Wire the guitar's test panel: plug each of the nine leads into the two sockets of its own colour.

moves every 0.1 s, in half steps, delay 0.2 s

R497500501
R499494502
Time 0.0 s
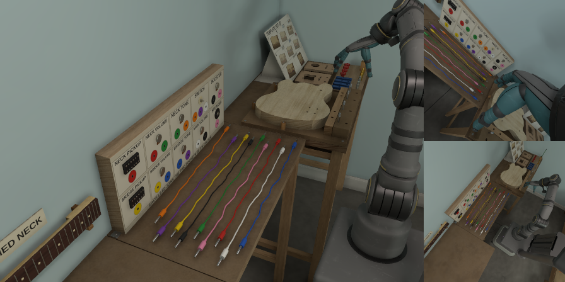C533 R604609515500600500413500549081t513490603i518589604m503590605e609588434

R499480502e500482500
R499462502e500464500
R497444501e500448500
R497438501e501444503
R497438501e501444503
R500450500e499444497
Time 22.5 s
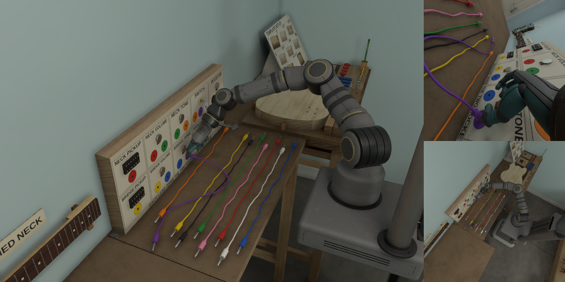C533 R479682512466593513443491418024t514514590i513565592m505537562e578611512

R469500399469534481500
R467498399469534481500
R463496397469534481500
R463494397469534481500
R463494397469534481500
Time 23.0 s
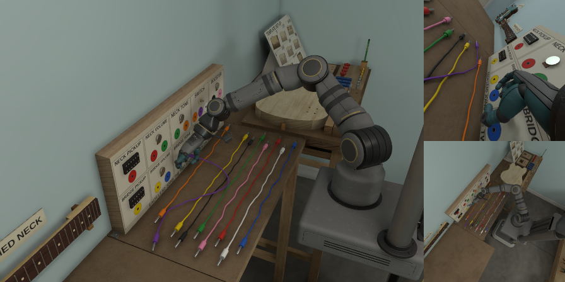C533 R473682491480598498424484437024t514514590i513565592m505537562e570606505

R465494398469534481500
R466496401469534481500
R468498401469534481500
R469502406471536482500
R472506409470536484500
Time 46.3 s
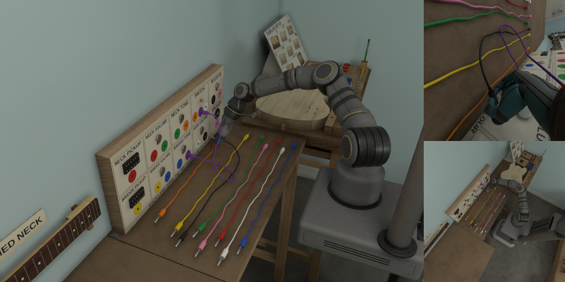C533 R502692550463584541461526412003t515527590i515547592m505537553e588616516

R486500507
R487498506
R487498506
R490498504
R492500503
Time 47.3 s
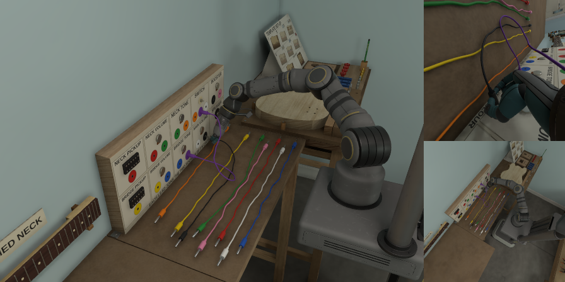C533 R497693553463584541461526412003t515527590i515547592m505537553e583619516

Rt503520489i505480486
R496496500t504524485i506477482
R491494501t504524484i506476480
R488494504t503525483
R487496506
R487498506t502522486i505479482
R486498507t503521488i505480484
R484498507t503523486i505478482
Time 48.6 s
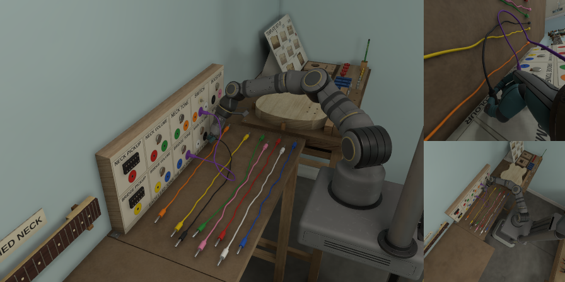C533 R494692554464584540461526412002t515527590i516547593m505537553e579622516

R481498510
R482498508
R481498510
R481498510
hold
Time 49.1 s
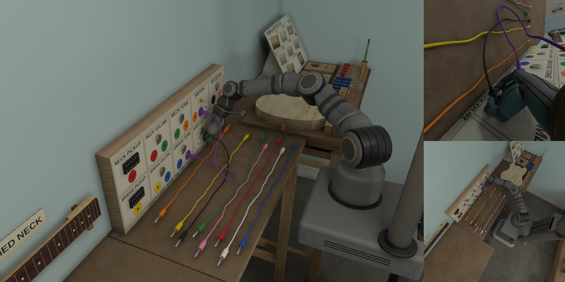C533 R491692555464584540461526411002t516528590i516547593m505537553e576624515

hold
hold
hold
R492496503t500519489i504480484
R498496499t500508497i502491495
R501496498t500499500i500499500
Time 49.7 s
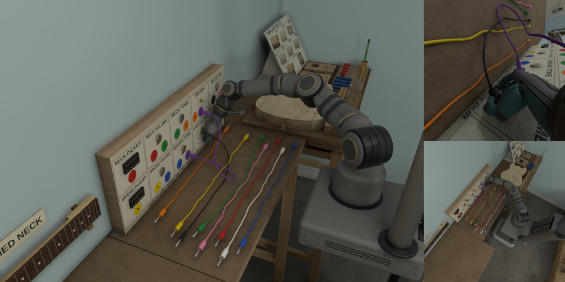C533 R491692556464584540462526411002t518528589i516547593m505537553e575625515

R501496498t500499500i500501500
R501492496t500498500i498501500
R503484493t499498499i499502499
R507472488t499495500i499505499m500500501
R513464484t497491500i498512498m500499505
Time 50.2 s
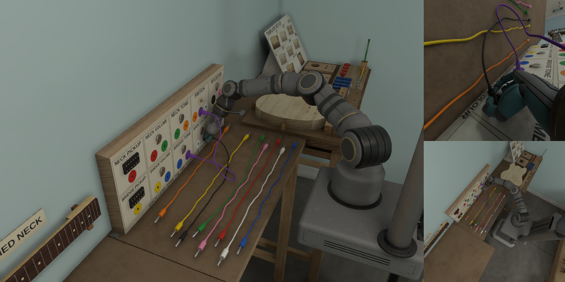C533 R491692555463584541461526412006t518525590i516550594m505537553e577622515

R518462481t497494501i498509499m500498506
R524464482498500499500t498498501m500499506
R529472486494504498500i499501500m500500505
R535480494489510496500
R551490503481520493500t499501500
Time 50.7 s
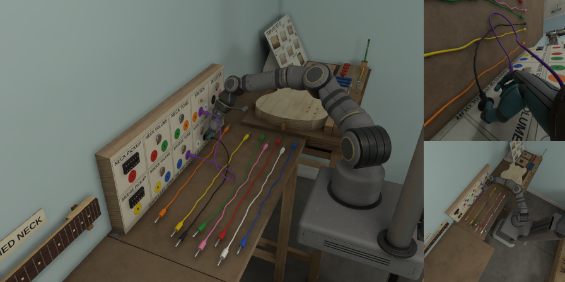C533 R494685552463584541461526412017t515519590i514559592m505536559e582615515

R572498509476526490500m500500501
R593504509473532487500
R604506505471536486500
R597502489470538484500
R583496471472540484500
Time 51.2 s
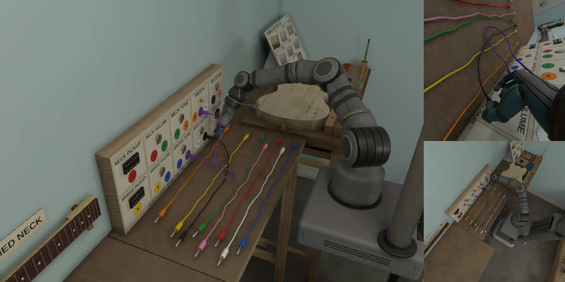C533 R505684552473590535450518415016t514520590i514559592m505536562e588612515

R556486445472540483500
R531478422474540483500
R505472401474542483500
R485468386476542484500
R469466378477542487500
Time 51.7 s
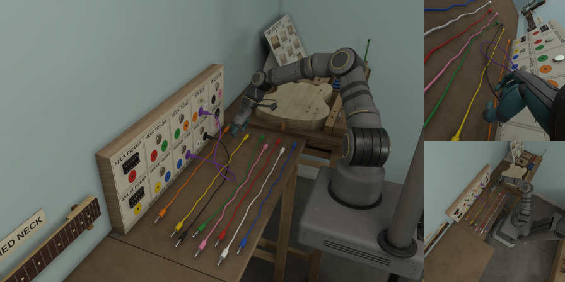C533 R521682545491597521430509429016t514520590i514559592m505536562e598602511

R459468372477542487500
R452472371479544487500
R449476370479544487500
R444482370480546490500
R442488369480546490500
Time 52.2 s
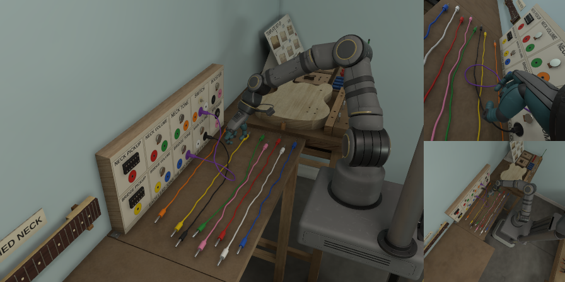C533 R515676517506600505411507455016t514520590i514559592m505536562e593587496

R442494371481546493500
R439500372483546495500
R438508374484548498500
R438514374483548500500
R439520377483548504500
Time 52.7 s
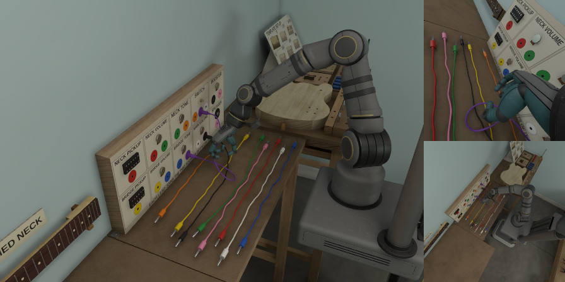C533 R504674490511599490402509484016t514520590i514559592m505536562e585581484

R441524378484548507500
R443528383485548511500
R446532388484546513500
R449532396484546517500
R455534407485544522500
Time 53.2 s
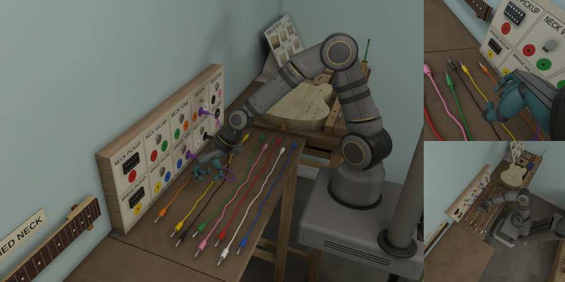C533 R491679465502597476402506517016t514520590i514559592m505536562e574580472

R463534421486542525500
R470532434485538526500
R479530451486534525500
R484528464487528523500
R489528474491520518500
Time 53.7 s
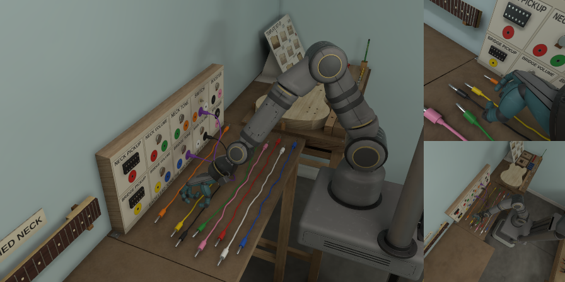C533 R483685449481593469410496543016t514520590i514559592m505536562e565583463

R490528481493512512500
R494520489
hold
R499502497499502502500
hold
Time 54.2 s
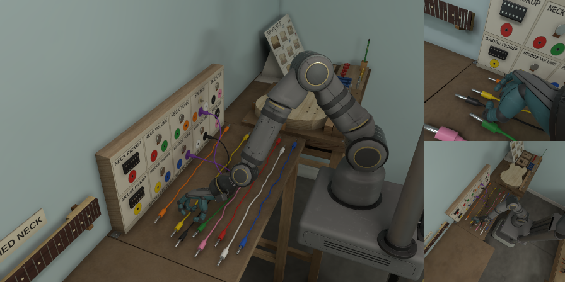C533 R479691443466588466418490556016t514520590i514559592m505536562e558588463

hold
R501500503
R495506496
R488520482
R480534470
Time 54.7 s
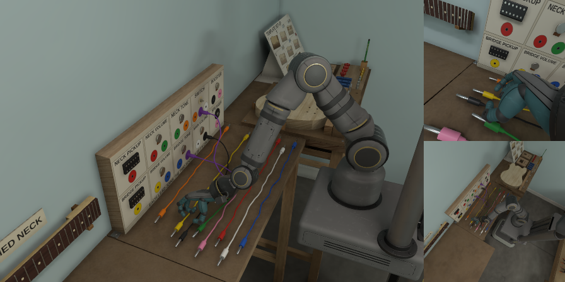C533 R479691442465588467418489556016t514520590i514559592m505536562e557589463

R477544467
R480546470
R487540480
R493528491
R497514497
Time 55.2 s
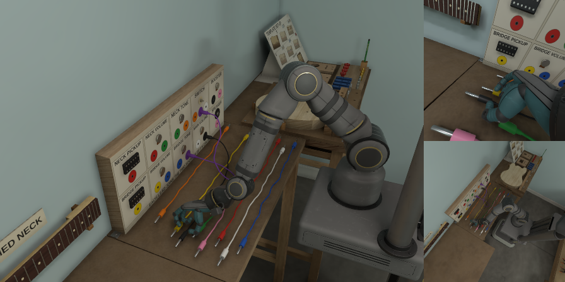C533 R475698437466588467418489556016t514520590i514559592m505536562e550596461

hold
R501506503499500497500
hold
R501504503
Ri500499500
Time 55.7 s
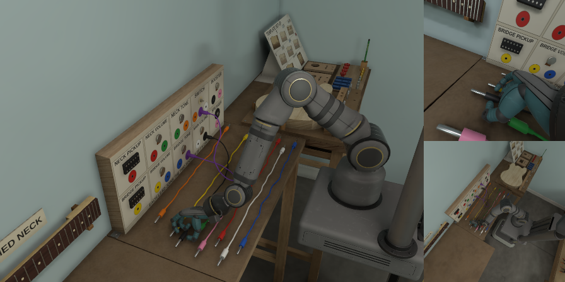C533 R475701436465588467418489556016t514520590i514560592m505536562e548597461

hold
Rt500505500i500495500
hold
Ri500495500
Ri501495500
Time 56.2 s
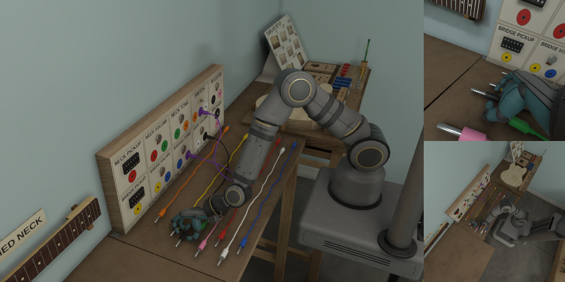C533 R475701436466588467418489556013t514522590i514557592m505536562e548597461

Ri501495500
Rt501501500i501495500
Rt500502500i500495500
Rt500503500i500495500
Rt500501499i500498499
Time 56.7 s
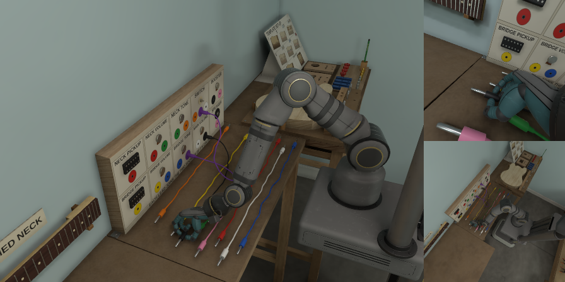C533 R475701436466588467418490556005t514525590i515550592m505536562e548597461

Rt501508496i502492495m500501499
Rt502513493i503488491m500500497
Rt501511495i502490494
Rt501512495i502489495m500500497
Rt501510496i502491496m500500497
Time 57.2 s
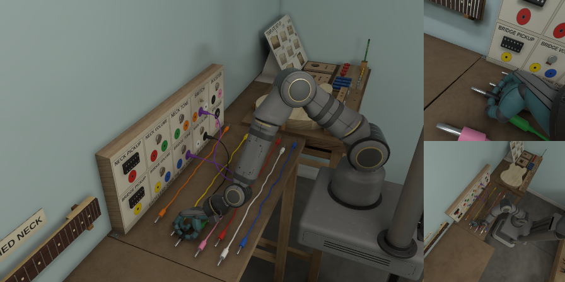C533 R475701436466588467418490556003t515527590i515548591m505536560e548597461

Rt500507497i501493497
Rm500500497
hold
Rm500500497
hold
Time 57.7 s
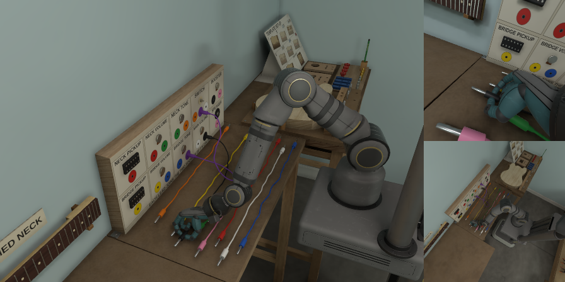C533 R475701436466588466418490556003t515527590i515548591m506536556e548597461

R501496503
R500476504498500499500
R501452507494502498500m500501499
R503432519487508495500
R507426537478514489500
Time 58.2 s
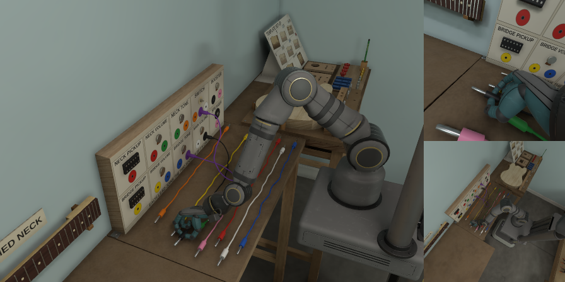C533 R475698436466588466418491556003t515527590i515548592m506537553e550595461

R513424565474520485500
R519426592474522485500
R527430610475522486500
R532438620480522486500
R537444624482522486500
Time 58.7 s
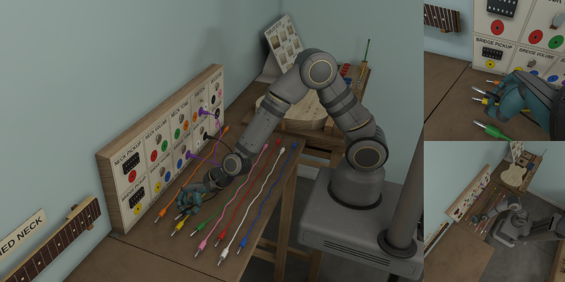C533 R478683449468584456426507567003t515527590i515548592m506537553e563584464

R541448624485524488500
R549452625487524489500
R554454625489526489500
R559458622491528490500
R565462618492530488500
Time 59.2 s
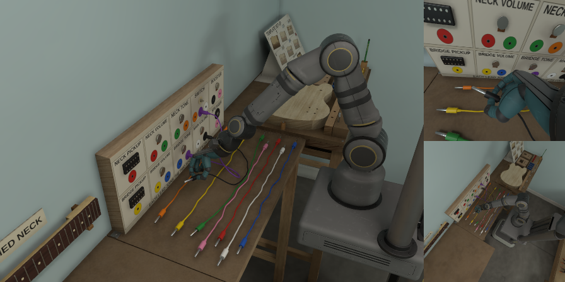C533 R486672474468582452439520576003t515527590i515548592m506537553e576578465

R570464616494532489500
R573466615496534490500t501509496i502492496
R574470616499538491500t501510495i502491495
R574472616499540491500t501512494i502489494
R574476618502544490500t502514493i502488492
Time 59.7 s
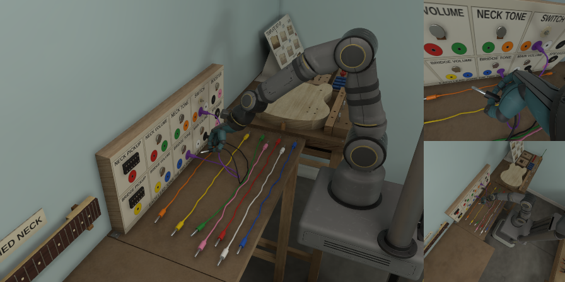C533 R498666495464582456457527586003t515527590i516548592m506537553e583575463

R571478619504544491500t501512494i501489493
R566482621506546491500t501510495i501491495m500501500
R559486622507548492500t501512494i502490494
R552492624509548493500t502513493i502488492
R542496627511548494500t502515492i501486491
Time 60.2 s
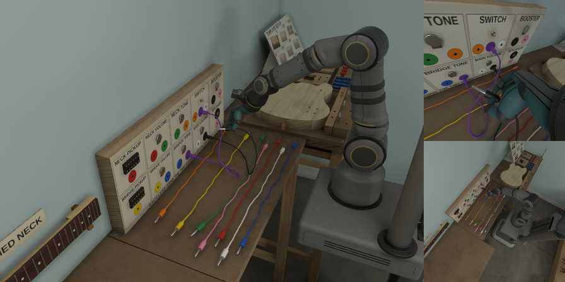C533 R512661519457585469486528595003t515527590i517548592m505538553e588574463

R532500631512548492500t503516491i501485490
R522502634514548493500
R509506633516546491500t502516491
R499508627518544492500
R483508607517540494500e401552521
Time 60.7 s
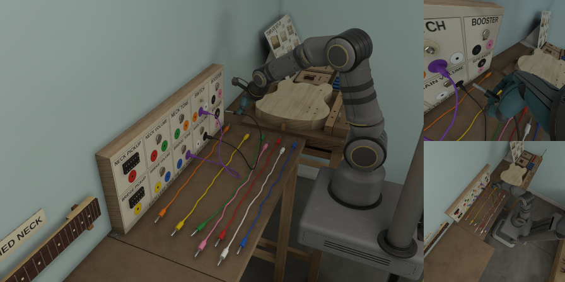C533 R520661549455589493523520595003t516527590i515547591m505538553e577578470

R470506587517534494500e409556513
R456502562512524496500
R452502545
R461502528504506500500
hold
